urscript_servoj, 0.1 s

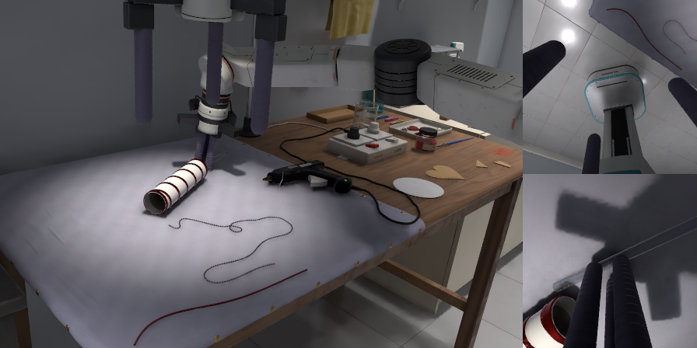R joints 99 59 65 43 78 85 144, 680 -722 17, 14 -10 -99, -12 -99 8, 15. L joints 149 -13 32 63 25 -102 66, 606 -83 328, 0 0 -100, 0 -100 0, 116. Torso joints 580. Camera 545 445 475, -1 -93 -38, -100 -3 8
servoj([1.7249, 1.0343, 1.1356, 0.7500, 1.3642, 1.4910, 2.5121]) # right
rq_move(222) # right
servoj([2.5971, -0.2304, 0.5670, 1.0910, 0.4362, -1.7756, 1.1597]) # left
rq_move(0) # left
set_torso([0.580])

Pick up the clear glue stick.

servoj([1.7402, 1.0600, 1.1173, 0.8092, 1.3246, 1.4960, 2.6874]) # right
rq_move(224) # right
servoj([2.5944, -0.2331, 0.5669, 1.0851, 0.4377, -1.7795, 1.1622]) # left
